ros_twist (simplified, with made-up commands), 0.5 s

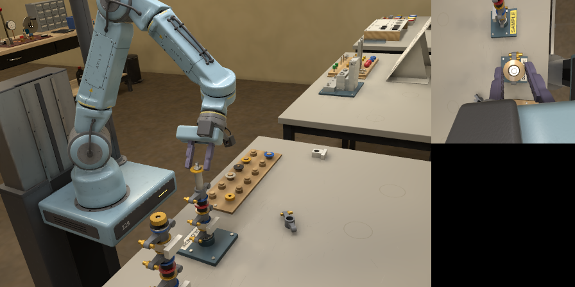R 466 -32 233, 11 -66 -74, -99 -16 0, 34. Base. Camera 911 -698 666, -47 77 -43, 87 49 -9

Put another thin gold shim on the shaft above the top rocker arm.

twist: {linear: {x: -0.001, y: 0.000, z: -0.054}, angular: {x: 0.00, y: 0.00, z: 0.00}}
gripper: {position: 0.025}
cmd_vel: {linear: {x: 0.000, y: 0.000}, angular: {z: 0.000}}
